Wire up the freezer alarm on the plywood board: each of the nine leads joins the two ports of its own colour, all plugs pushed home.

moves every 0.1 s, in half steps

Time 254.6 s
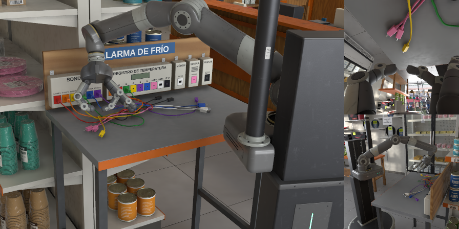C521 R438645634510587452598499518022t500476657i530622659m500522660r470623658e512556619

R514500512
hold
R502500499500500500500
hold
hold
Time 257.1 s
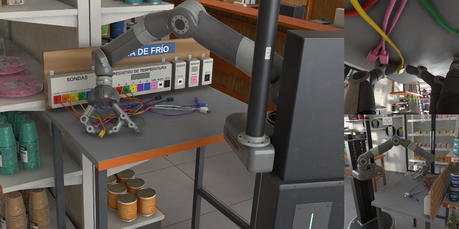C521 R441666633504587451600495499017t500479658i530626656m500519660r470623659e510559619

Rt500504500m500496500r500502498
Rt500502498i500498501m500494497r500502498
Rt500510493i500495504m500481489r500499501
Rt500518488i500492507m500471480r500496504
Rt500521486i500489509m500471480r500492506
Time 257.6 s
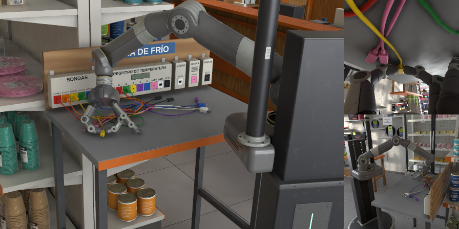C521 R442666633505587451600494499009t500481657i530624657m500514657r470620661e510559619

R500506500499500505500t500523485i500488510m500470480r500491507
Ri500487510r500492506
Ri500487510r500492505
Ri500487510r500495503
Rm500469479r500496503
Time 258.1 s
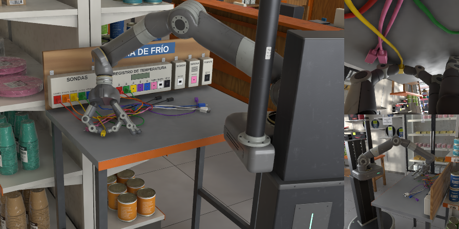C521 R442666634506587451600493499009t500482658i530620661m500514658r470607670e510559618

Ri500488509r500494503
Rr500496502
Ri500503497r500510493
Ri500506495r500520486
R496508498i500508493r500518486
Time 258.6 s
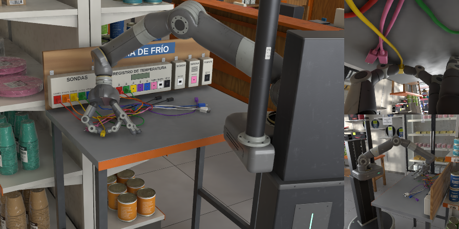C521 R442666633506587451600493499009t500482658i530622659m500514658r470614666e510560618

Ri500506494r500513489
Ri500500499
Ri500493506
Ri500488511
hold
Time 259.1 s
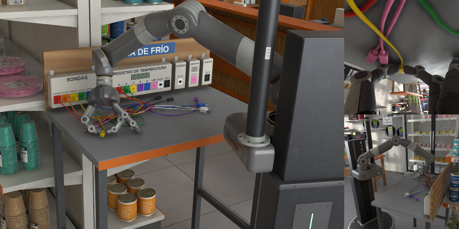C521 R442666633504587451600495499009t500482658i530625657m500514658r470626655e511559619

hold
hold
hold
hold
R497498499
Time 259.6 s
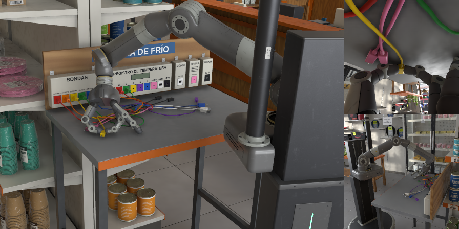C521 R442666633505587451600494499009t500482658i530625657m500514658r470626655e510559619

R498490501
R500472504499496505500
R504454511498492504500i500499501
R511440519500478500500i500504497
R519436528501460497500i500505496
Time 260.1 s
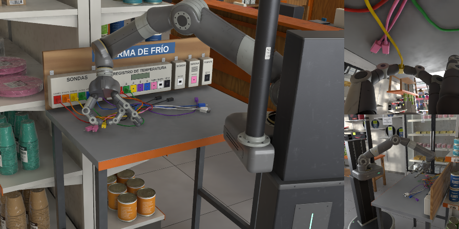C521 R443657636508587451600495508008t500482658i530619662m500514658r470626655e512556619

R526438531501440495500i500503497
R533444536505426492500
R536454537505420492500i500502498
R536464537507416491500
R537480539508416493500
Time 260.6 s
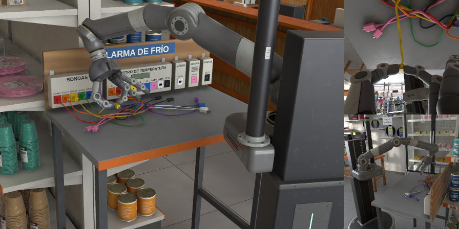C521 R452643647540588473572489569008t500482658i530619662m500514658r470626655e510561620

R534488538509416495500
R535492540510416497500
R535496540510416497500
R537498539511416498500
R534498538511416503500
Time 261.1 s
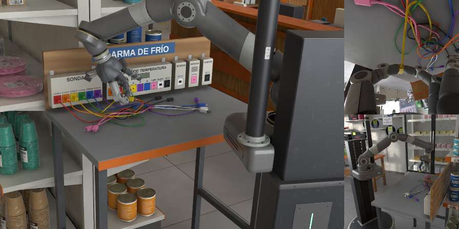C521 R462641659547587516501481598008t500482658i530619662m500514658r470626655e515547610

R534498538512416505500
R535498540510416506500
R534498538508416505500
R535498540507418508500
R533500541505418509500
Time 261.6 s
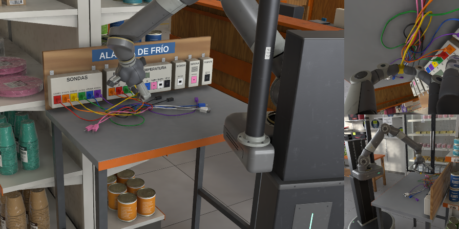C521 R470641671514586549432472568008t500482658i530619662m500514658r470626655e535525605

R532500542503420510500
R528504544501424509500
R525506546501426509500
R517508541500440507500e548486525
R510506529499462505500e528496523
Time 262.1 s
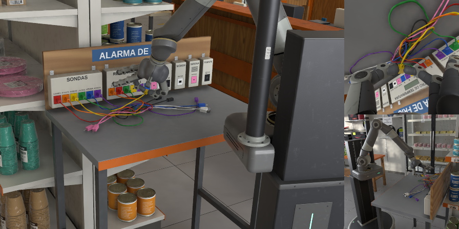C521 R476643683473585546406466509008t500482658i530619662m500514658r470626655e554516610

R505506520500474504500e520500525
R505506520499478503500e521502532
R506506522499478503500e525504539
R505504520499478503500e532506546
R504506519499478503500e538508552
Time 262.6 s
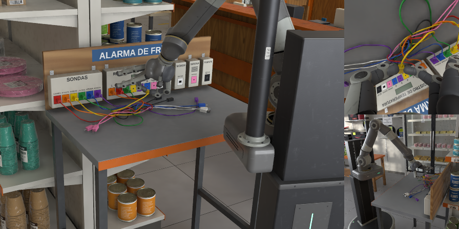C521 R477644688461584538408464487008t500482658i530619662m500514658r470626655e560517619

R503506521498478504500e542512559
R503508524498478504500e548518565
R501512525499478503500
R502512527499478503500
R500510528498476504500e558536575
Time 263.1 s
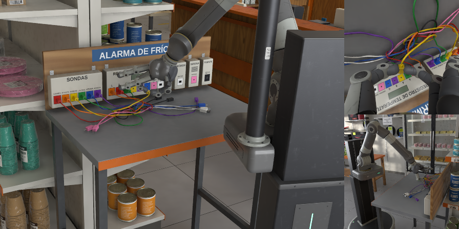C521 R477647694453583529413462468008t500482658i530619662m500514658r470626655e572522637

R500510528498476504500
R499514529497476502500
R495524538497476502500
R493528539498480504500
R494526525499490503500
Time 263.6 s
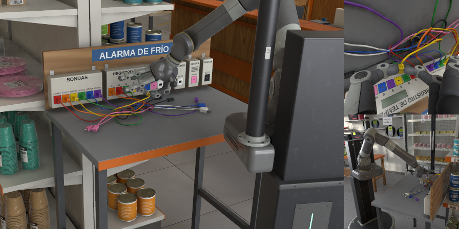C521 R476652704446583515423459451008t500482658i530619662m500514658r470626655e586538657

R498516508
R498506501
R500502500500500500500
hold
hold
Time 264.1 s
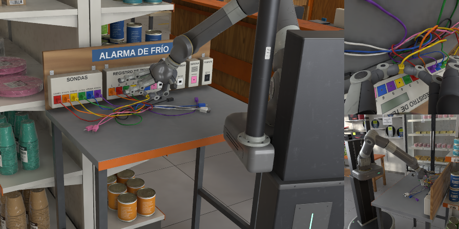C521 R475654705445582515424459450008t500482658i530619662m500514658r470626655e586540659

hold
hold
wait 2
R491500517503500501500
R481502535505500504500
R473504544508500505500
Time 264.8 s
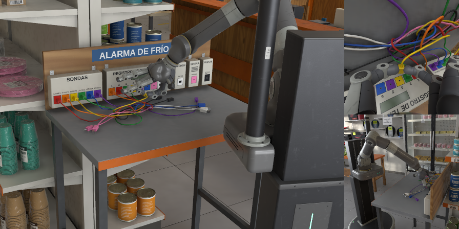C521 R472654710444581517425459449008t500482658i530619662m500514658r470626655e584542661

R471504550508500505500
R474500543507500503500
R479500536504500502500
R483498526
R488500519
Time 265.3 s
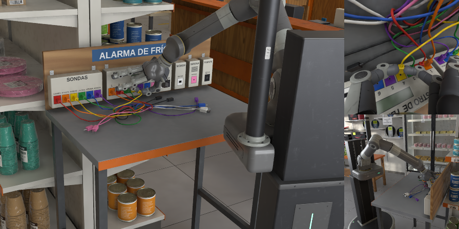C521 R466655720442579520426459447008t500482658i530619662m500514658r470626655e580549665

R490500515
R491500512
R492500514
R491498517
R491498520
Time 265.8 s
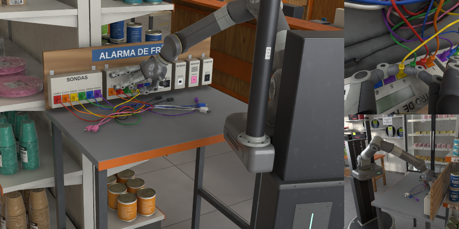C521 R464655723442579519426459447009t500483658i530619662m500514658r470626655e579552667

R489500521
R488498523
R487500524
R487498522r500498501
Rr500497502
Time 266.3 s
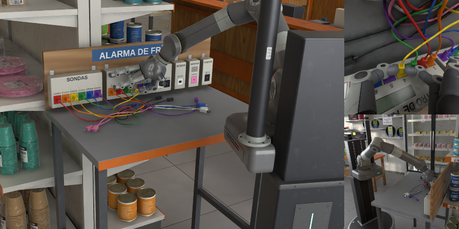C521 R463655724442579519427459445009t500483657i530619662m500514658r470627654e578554668

Rr500497503
Rr500496504
R489498521r500495505
R488498523
R486498527
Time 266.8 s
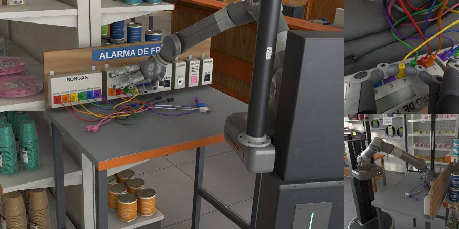C521 R463655724441579519427459445009t500483657i530619662m500515658r470627655e579554668

hold
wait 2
Rt500511493i500502498m500482491r500499500
R487498524t500500499i500501500m500499500r500501500
R487498522t500499500m500501500
R491498517t500497500i500501499m500502500
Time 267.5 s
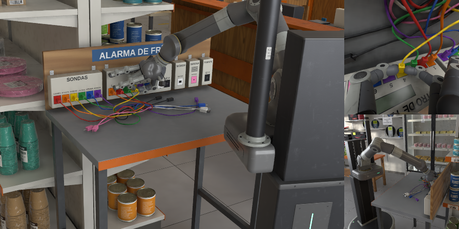C521 R462655725441578520428460443011t500482657i530618662m500516658r470628654e579555669

R494498510t500496500i500500501m500502500r500499502
R497496507t500495500i500501499m500503500
R499494503t500496501i500503497m500504501r500497503
R501492497495508499500t500498501i500505495m500504502r500496503
R505488492i500508493m500502501
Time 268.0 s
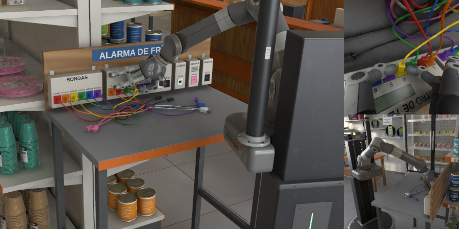C521 R462654725440578520428460443021t500477657i530617663m500521659r470625657e580554668

R511482484495506499500i500508493r500496503
R521472476i500505496r500496503
R528464469499504498500i500504496r500502498
R547460474501510495500i500502498r500505496
R567462483504516491500
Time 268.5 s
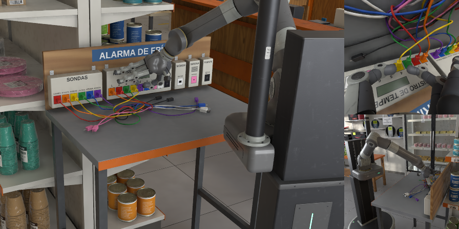C521 R470646719443579522425461447022t500476658i530624658m500522660r470616664e584542661

R587470497505524485500i500501499
R604482510506530483500r500505496
R612490517507534480500r500505496
R617496521507538477500
R617502521507538477500
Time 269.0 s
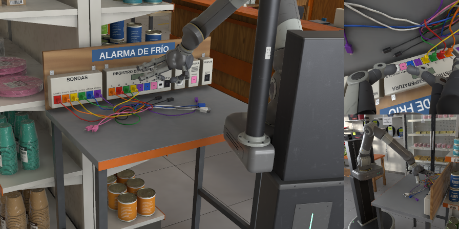C521 R499642722465584541408477470022t500476658i530625657m500522660r470623658e579522639

R614508520505536476500
R606512521503534477500r500502498
R593514519502530480500
R567514511502522485500
R542510508501514490500
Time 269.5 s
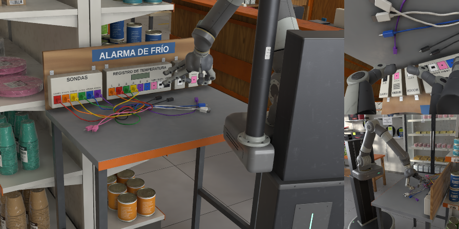C521 R526644727493586550400494497022t500476658i530625657m500522660r470623659e570519630

R519506505r500503497
R507502503501502497500
hold
hold
R499512503
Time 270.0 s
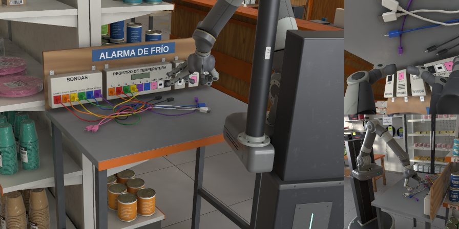C521 R529645728496586550400496500022t500476658i530625657m500522660r470622659e569519630

R501524509
R500540516
R502552520500498500500
R501556518
R500552516500498500500
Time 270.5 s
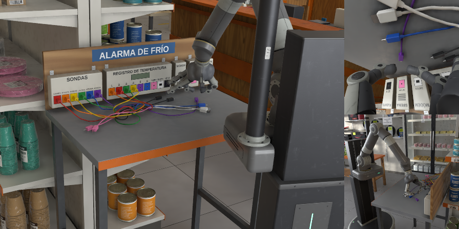C521 R529657732496587550400496499022t500476658i530625657m500522660r470622659e564525637

R501542509
R500534504
R500526500
R499520498
R499512498
